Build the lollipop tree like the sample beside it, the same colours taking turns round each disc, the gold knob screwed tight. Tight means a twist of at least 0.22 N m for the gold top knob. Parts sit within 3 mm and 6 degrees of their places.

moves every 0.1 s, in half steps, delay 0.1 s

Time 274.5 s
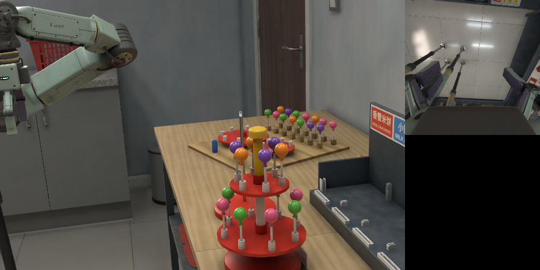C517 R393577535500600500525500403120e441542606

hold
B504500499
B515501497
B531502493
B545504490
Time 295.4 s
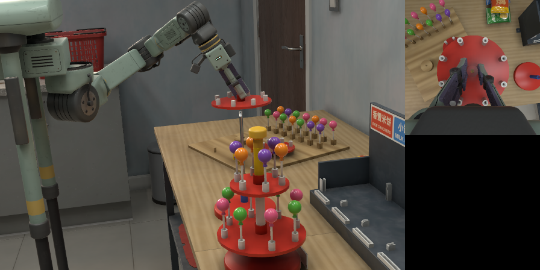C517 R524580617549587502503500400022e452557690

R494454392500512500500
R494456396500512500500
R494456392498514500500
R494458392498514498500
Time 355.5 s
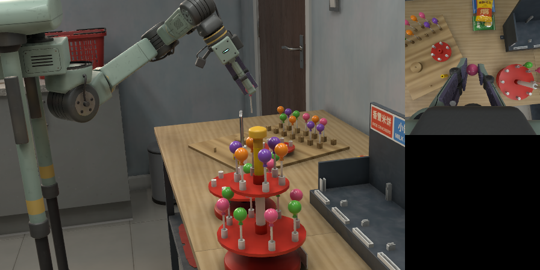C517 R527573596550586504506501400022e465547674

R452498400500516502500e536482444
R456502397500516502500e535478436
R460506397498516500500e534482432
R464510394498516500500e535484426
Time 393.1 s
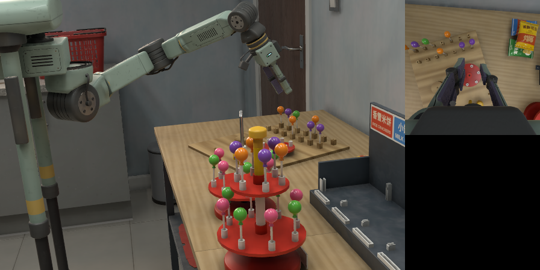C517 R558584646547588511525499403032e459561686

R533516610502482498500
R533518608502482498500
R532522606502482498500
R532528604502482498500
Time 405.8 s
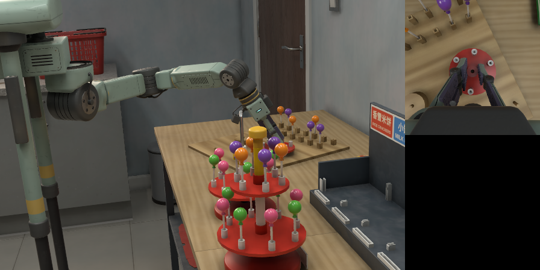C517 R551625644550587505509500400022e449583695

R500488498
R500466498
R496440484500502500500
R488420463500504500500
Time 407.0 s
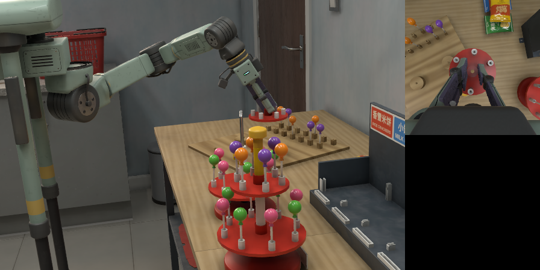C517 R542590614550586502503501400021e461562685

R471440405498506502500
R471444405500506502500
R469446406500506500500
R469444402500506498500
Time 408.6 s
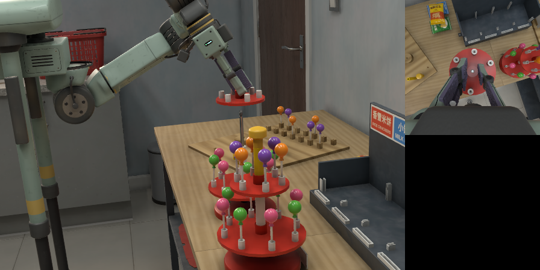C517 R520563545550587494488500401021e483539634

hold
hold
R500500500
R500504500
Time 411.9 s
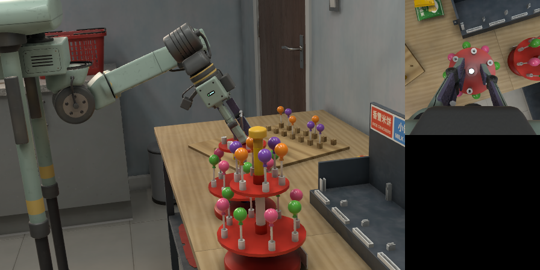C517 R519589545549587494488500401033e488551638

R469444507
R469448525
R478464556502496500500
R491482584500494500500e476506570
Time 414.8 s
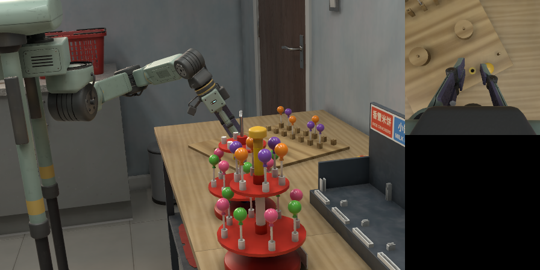C517 R519614635550587503506500400032e433583702

hold
R500504500500496500500
R500514500500492500500
R500522500500488500500
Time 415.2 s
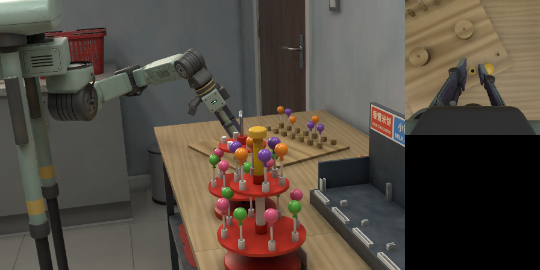C517 R519615635549587504507500400025e434583702

R500524502500486500500
R500526500500488500500
R500534500
R500542500500498500500
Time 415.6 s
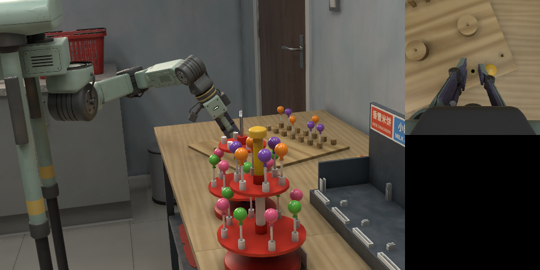C517 R519620635549587508516500401025e435584701

R500542500e494528501
R500530500e498524498
R500516500
hold
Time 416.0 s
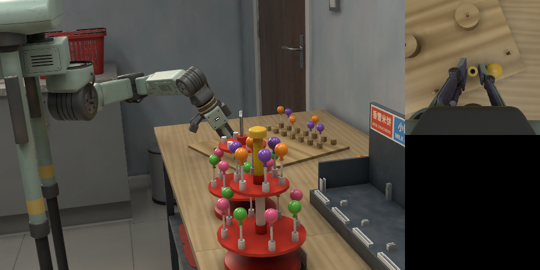C517 R519628635549587508517500401025e435589701

hold
R500500500500500500484
hold
hold
hold
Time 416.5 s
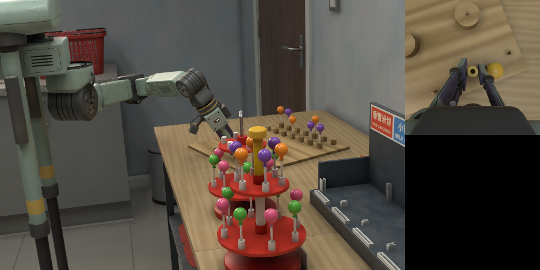C517 R519628635549587508517500401022e434589701

hold
hold
hold
hold
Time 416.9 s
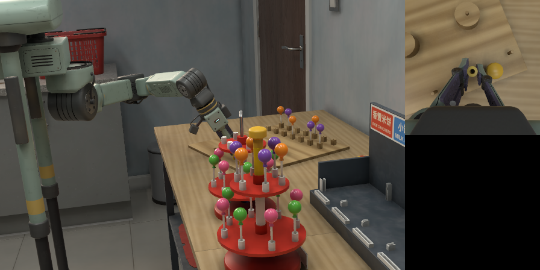C517 R519628635549587508517500401016e434589701

R500496500
R500482500
R500462498
R500438488
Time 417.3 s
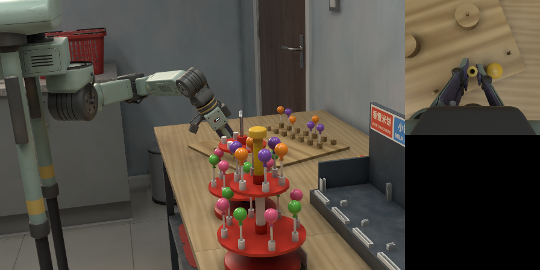C517 R519627635549587508517500401016e435588701

R500422476500502500500
R501414455500506500500
R501414439500508500500e557448473
R501420427500510500500e564450466
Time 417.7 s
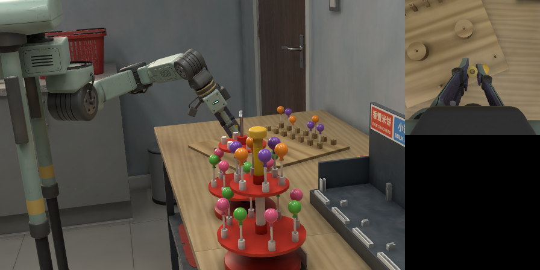C517 R519611630549587507515500401016e440579699

R502424421500512500500e565448460
R501428417500512500500e564444454
R501432417500510500500e561446450
R501432413500512500500e560448444
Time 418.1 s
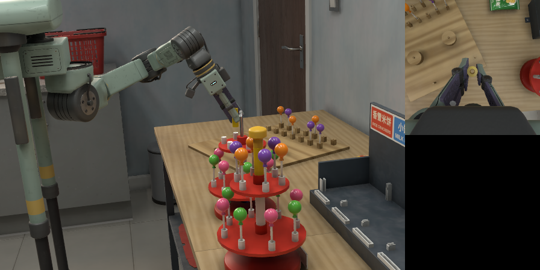C517 R519597616549587504508500400016e454568691

R501436413500512500500e556452441
R502436411498512498500
R502440411498512498500
R502442409500512500500
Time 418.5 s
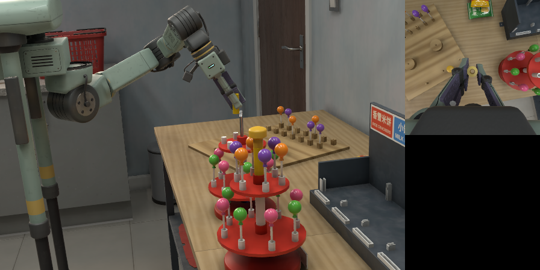C517 R519581595549587500499500400016e466556678

R502442405500514500500
R502444405500514500500
R500446405500514498500
R501450403500512498500e532466418
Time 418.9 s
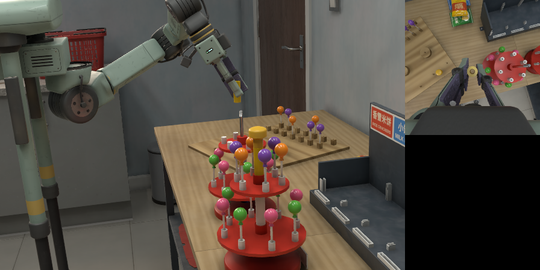C517 R520569576549587495489501401016e474546663

R501454401498514498500
R501460401498514500500
R500472411500512500500
R500496433500510498500
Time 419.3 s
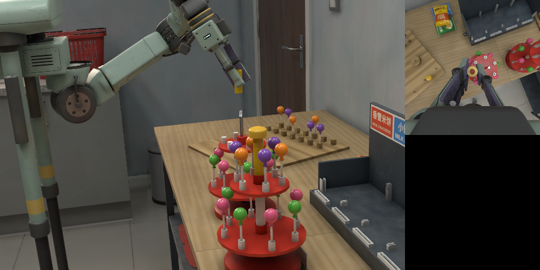C517 R520559555548587491480500402016e480539645

R502522459
R502538484
R499538496
R500526502
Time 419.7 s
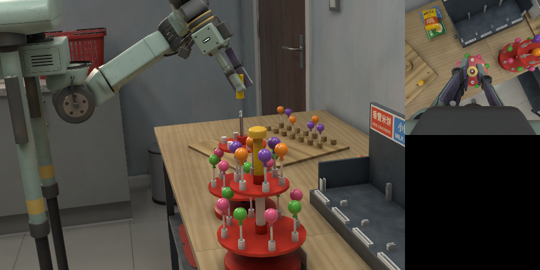C517 R520562545548587489476501403016e482538637

R500512502
hold
hold
R500506500500502500500
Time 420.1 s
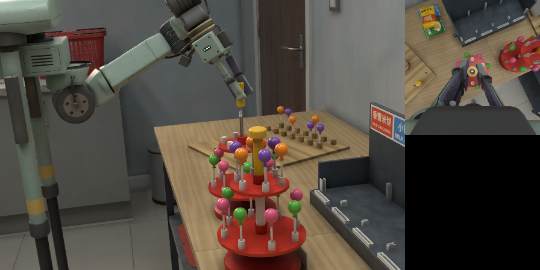C517 R520565545548587488476500403016e483540638

R502514500
R502520500
R500518500
R500512500
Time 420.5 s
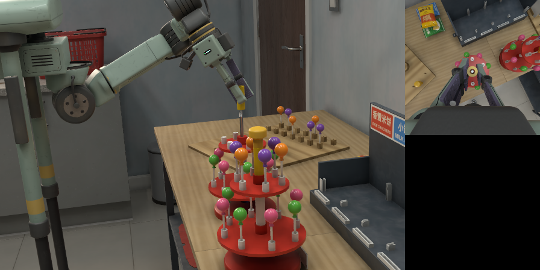C517 R520568545548587488475500403016e483541639

hold
hold
hold
R500514500502500500500
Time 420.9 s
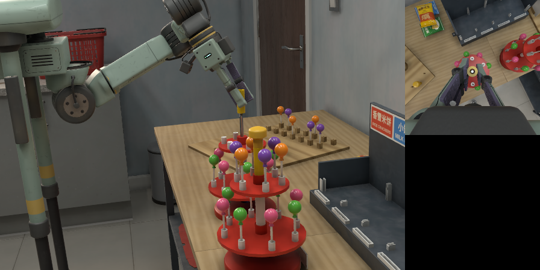C517 R520569545548587488475500403016e483542639

R500530500e508518501
R500544500
R500552500
R500568500
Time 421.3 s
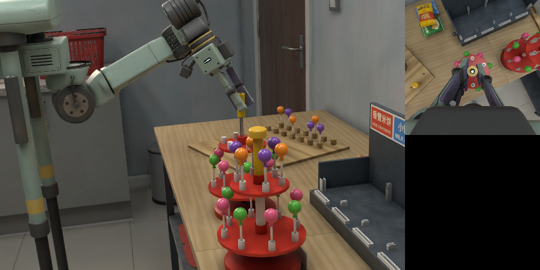C517 R520572545550586488475501403016e484544639

R502544500
R500524500
R502518500
R502510500
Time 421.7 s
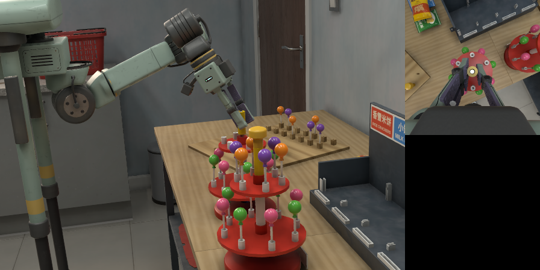C517 R520582545549587489475501403016e486548640

R500504500
hold
hold
hold
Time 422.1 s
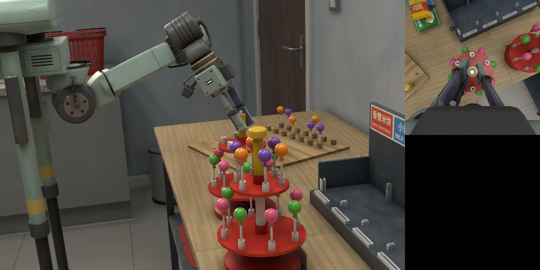C517 R520584545549587489475501403016e486548641

R500502500500500500516
hold
hold
hold
hold
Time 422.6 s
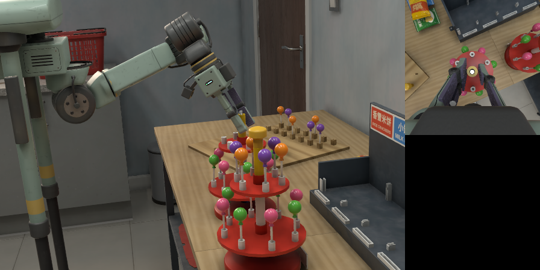C517 R520584545548587489475501403029e486548641

hold
R494488501
R484470504
R475452508
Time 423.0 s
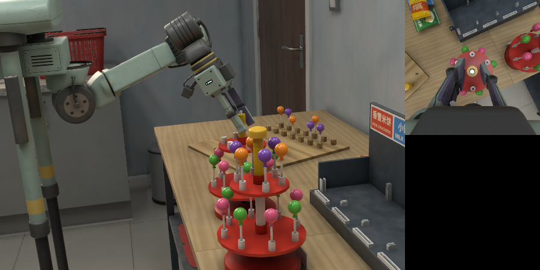C517 R520583545548587489475501403032e486548641

R468440513
R475442534500498500500
R492452566500494502500
R510468594500490502500e474506569
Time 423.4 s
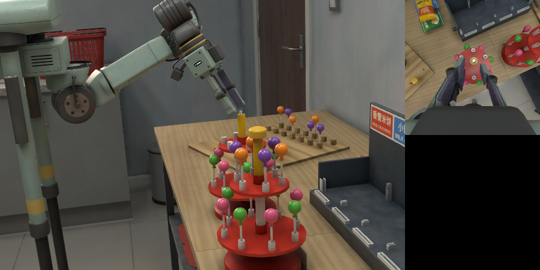C517 R514572549549587489475501403032e483542643

R523482608500490500500e472520579
R529492609500490500500
R533498610500488500500
R535504610500488500500
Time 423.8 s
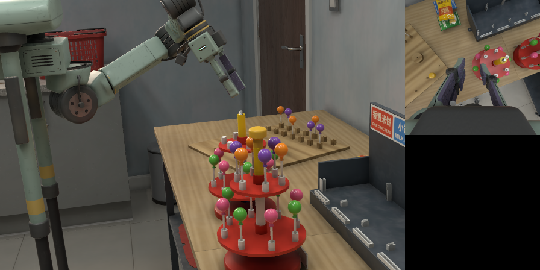C517 R517567569549587491482501402032e476545659

R536506606502490500500
R537508608502488500500
R537510610500488500500e462534556
R537512608500490500500
